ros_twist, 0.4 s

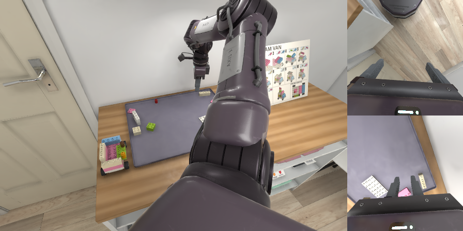R 298 -742 100, 0 1 -100, 38 -92 -1, 28. L 504 89 140, 0 0 -100, 0 100 0, 110. Base. Head -63 43. Camera 92 -77 545, 33 -65 -69, -89 -45 0

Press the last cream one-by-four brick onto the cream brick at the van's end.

right_twist: {linear: {x: -0.050, y: -0.169, z: -0.077}, angular: {x: -0.01, y: 0.00, z: 0.51}}
right_gripper: {position: 0.028}
left_twist: {linear: {x: 0.000, y: 0.000, z: 0.000}, angular: {x: 0.00, y: 0.00, z: 0.00}}
left_gripper: {position: 0.110}
cmd_vel: {linear: {x: 0.000, y: 0.000}, angular: {z: 0.000}}
head: {pan: 0.00, tilt: 0.00}
